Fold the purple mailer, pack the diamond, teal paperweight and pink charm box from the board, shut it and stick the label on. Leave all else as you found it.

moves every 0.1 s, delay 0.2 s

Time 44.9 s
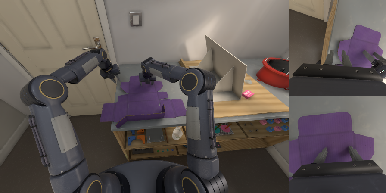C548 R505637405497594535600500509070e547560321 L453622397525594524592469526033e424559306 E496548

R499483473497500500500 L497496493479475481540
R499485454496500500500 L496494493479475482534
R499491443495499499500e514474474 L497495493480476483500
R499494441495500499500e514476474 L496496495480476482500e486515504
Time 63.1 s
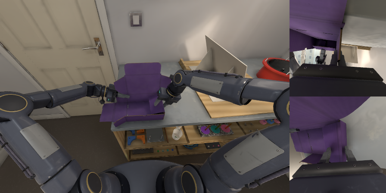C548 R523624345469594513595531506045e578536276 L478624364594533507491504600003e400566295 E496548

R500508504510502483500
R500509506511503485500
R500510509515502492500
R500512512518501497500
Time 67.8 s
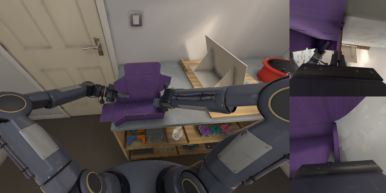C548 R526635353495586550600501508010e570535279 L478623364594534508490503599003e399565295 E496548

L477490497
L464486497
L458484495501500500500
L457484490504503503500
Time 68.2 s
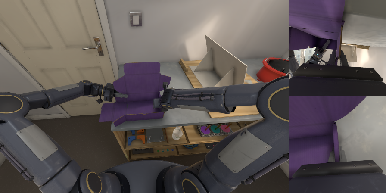C548 R526635353495586550600501508009e570535279 L474621363594533508490504599013e399564292 E496548

L462486484508506507500
L476490476514511513500
L487493469520516518500
L493495464524519520500
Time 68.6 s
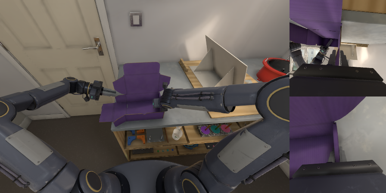C548 R526635353496587550600500508009e570535280 L457615359593537507494497600013e397560285 E496548

L494496465524519520500
R501503501 L495497465523519521500
L498497465523520521500
L503498465520521521500
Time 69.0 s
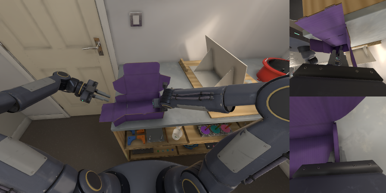C548 R526635354496587550600500508009e570535280 L452613346581559501521469593013e402549273 E496548

L509500465517523522500
L516502464514524523500
L520503464511525523500
L522504464510526524500
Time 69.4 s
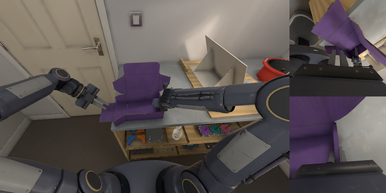C548 R526635354496587550600500508009e570535280 L453612332559581501558457569013e412539258 E496548

L522503467509525523500
L519502471508521520500
L514502478506516515500
L508501488503509508500
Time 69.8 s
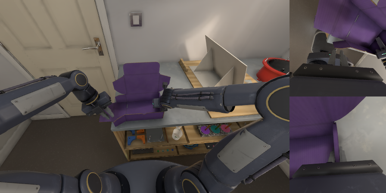C548 R526635354496587550600500508009e570535280 L460614320533594498586471541013e420535248 E496548

hold
L501500499500500500500
L500500500
L501501500500500500488
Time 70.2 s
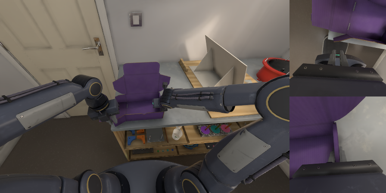C548 R525635354496587550600500508009e570535280 L465614312515599501597485521013e421534246 E496548

L505509501500503503500
L510519502500506507500
L514529504500508509500e484510551
L515535505500508510500e488514559
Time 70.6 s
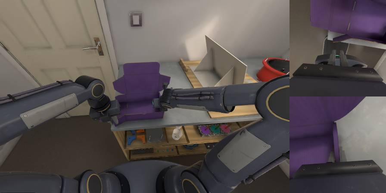C548 R526635354496586550600500508009e570535280 L467617313512599501598488519008e421535247 E496548

L511538504500506507500e493514551
L503536504e498511535
L488524509501500501500e495506515
L477510516
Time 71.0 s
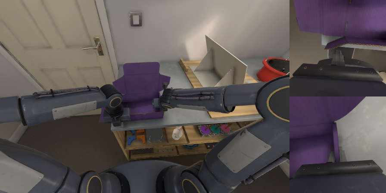C548 R525635353496587550600500508009e570535280 L472631314500600499600500509000e416540268 E496548

L476502525
L482500531
L492499534
L502499535
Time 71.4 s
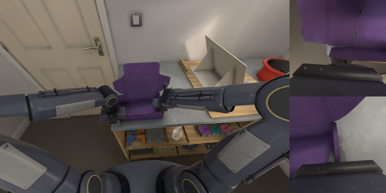C548 R526635354496587550600500508009e570535280 L464636322500600500600500510000e414542273 E496548

L515499531
L524500526
L531500518
L534499509e515510526
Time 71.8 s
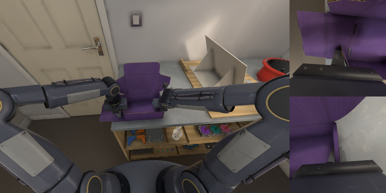C548 R526635353496587550600500507009e570535280 L466636336500600500600500510000e414547284 E496548

L536499498
L534499489
L527499483
L518500482
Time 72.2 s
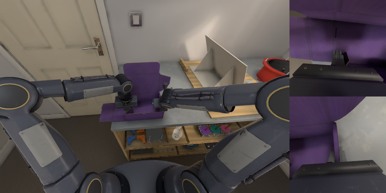C548 R526635353496587550600500508009e570535280 L480636339500600500600500510000e420551294 E496548

L509500487
L502499496
L492498507
L483497515
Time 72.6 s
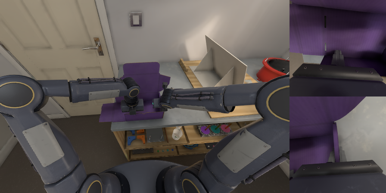C548 R525635353495587550600500509009e570535280 L486636333500600500600500510000e424549295 E496548

L474494514
L468491509
L469490503
L474491501
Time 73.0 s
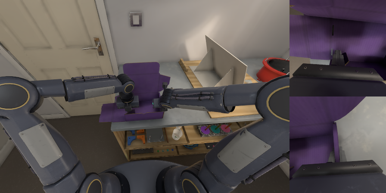C548 R525635353495587550600500508009e570535280 L480635338500600500600500510000e421549294 E496548

L486494500e492500493
hold
hold
hold
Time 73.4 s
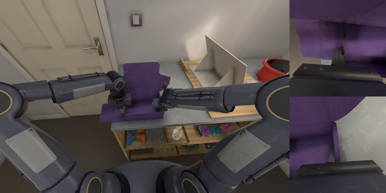C548 R525635354496587550600500508009e570535280 L470631339500600500600500510000e416548288 E496548

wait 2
L499500499
hold
L499500499
hold
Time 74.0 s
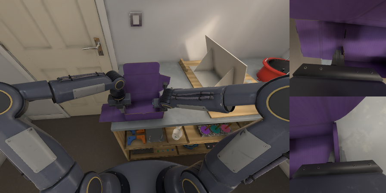C548 R525635353496587550600500508009e570535280 L470631339500600500600500510000e416548288 E496548

hold
L498490502502500493500
L497479504504500486500
L495468507506500478500
L495462510507501474500
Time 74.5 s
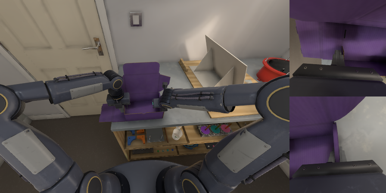C548 R525635353496587550600500508009e570535280 L469629340506600502599494510000e414548287 E496548

L495459515508500471500
L498461519508500471500
L501464524508500471500e476514493
L502467528507500473500
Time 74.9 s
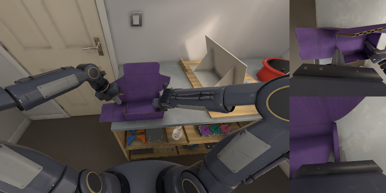C548 R526635354496587550600500508009e570535280 L468616344536593510593463507000e407546272 E496548

L496476529505500481500
L491487527503500489500
L491495526
L495499525
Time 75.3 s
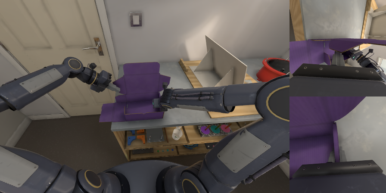C548 R526635353496587550600500508009e570535280 L466602356567571519573431502000e398552272 E496548

L498500523
L500500519
L500499511500500500500
L499500504
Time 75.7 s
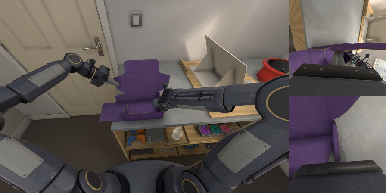C548 R526635353496587550600500507009e570535280 L464602366569570519571429501000e396558280 E496548

L489503496
L480509493
L473518494502499500500
L474528498503499500500e484512492
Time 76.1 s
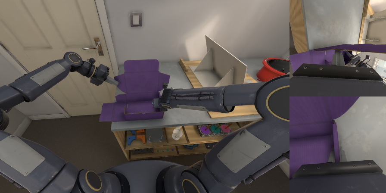C548 R526635353496587550600500507009e570535280 L461602367569570519571429501000e396559282 E496548

L481539505504498500500e484518500
L488546511506498501500e486522506
L494539512505498501500
L498529508504498501500
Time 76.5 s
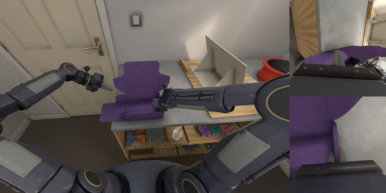C548 R526636353496587550600500508009e570535280 L453613367569569522571429500000e391563279 E496548

L509519502504498500500
L519513495504498500500
L523509487504498500500
L521508479505498501500
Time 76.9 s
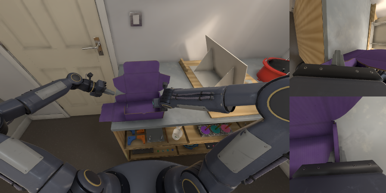C548 R526635353496587550600500508009e570535280 L452626371568568529571430497000e388569282 E496548

L515505472506498501500
L513501467507498501500
L520502468507497500500
L528502473506498500500
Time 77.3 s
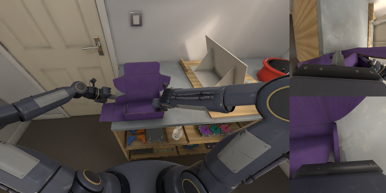C548 R526635354496587550600500508009e570535280 L460629362566565536572431494000e388565277 E496548

L534501481
L537499490
L537499502500500500500
L535499512
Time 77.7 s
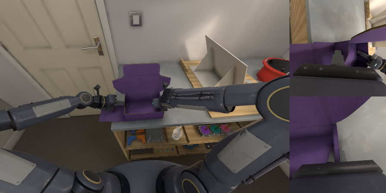C548 R525635354495587550600500509009e570535280 L471630353565563543572431491000e390559271 E496548

L526499518
L517499518
L508499512
L502499503
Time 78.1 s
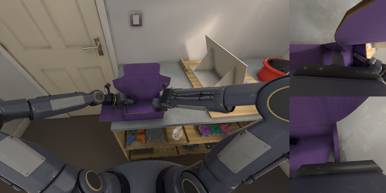C548 R526635353496587550600500508009e570535280 L483630358565563543572431491000e398556280 E496548

L495499492
L489499485
L481500481
L475500482
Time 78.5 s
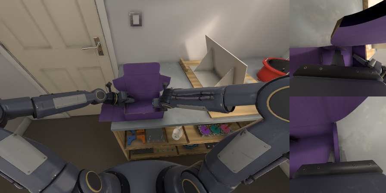C548 R526635353496587550600500508009e570535280 L483629358565563543572431491000e399556282 E496548

L475500488
L480500494
L488500498
hold
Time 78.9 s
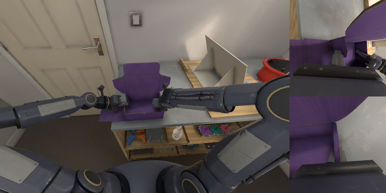C548 R526635354496587550600500508009e570535280 L474629352565563543572431491000e393557273 E496548

hold
L501499499
L499498498499500501500
L489495494495501503500e501495492
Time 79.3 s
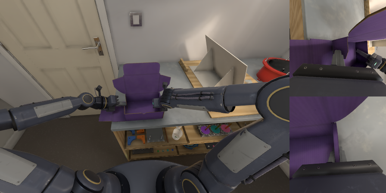C548 R526635353496587550600500508009e570535280 L472630352565563543572431491000e391558271 E496548

L477493489490503506500
L461493484486505507500
L452495481484506505500
L445500482484506501500
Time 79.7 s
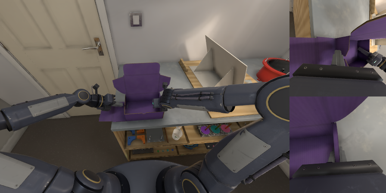C548 R526635354496587550600500508009e570535280 L466628349562570535576435496000e392556268 E496548

L444507484485506497500
L447513487487505495500
L450519488489504494500e478527502
L464529492494503494500e477531504
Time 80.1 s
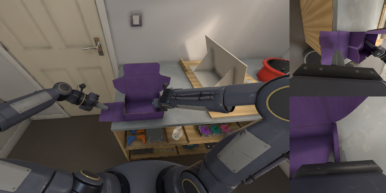C548 R526635354496587550600500508009e570535280 L443629342564575514576435503000e389557262 E496548

L480536495498502493500e478533505
L505524499500501492500e485526506
L523504501501500492500e493515505
L523484501501500494500
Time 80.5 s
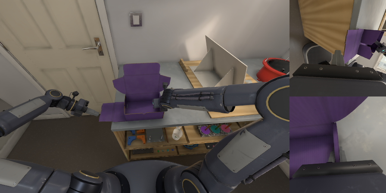C548 R526636353496587550600500508009e570535280 L431641339572569506569428506000e380570263 E496548

L512471500
L510467501500499494500
L518467501501500490500
L526474501501500491500
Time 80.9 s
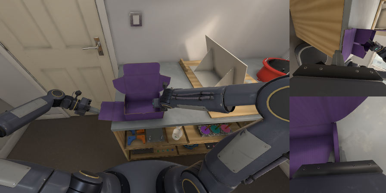C548 R526635354496587550600500508009e570535280 L438633340577564507563423505000e379571264 E496548

L532480502
L531487502
L530492501
L522499500
